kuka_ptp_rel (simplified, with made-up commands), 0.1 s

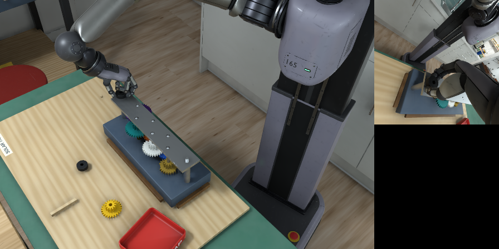R joints 126 59 33 71 -42 -102 -142, 413 -369 1010, 0 0 -100, -77 64 0, 23, tips 13 21 104, 20 58 105, 5 57 105, -9 36 47. Torso joints 815. Base. Camera 928 239 1730, -54 -40 -74, -60 80 1

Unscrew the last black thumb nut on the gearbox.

PTP_REL {A1 -0.08, A2 0.03, A3 0.00, A4 -0.27, A5 0.20, A6 -0.06, A7 0.15}
GRIP(9.3)
SET_thumb({thumb_x 0.0, thumb_y -4.9, thumb_z 1.8})
SET_index({index_x -0.6, index_y 2.0, index_z 1.0})
SET_middle({middle_x 0.0, middle_y 1.0, middle_z 1.0})
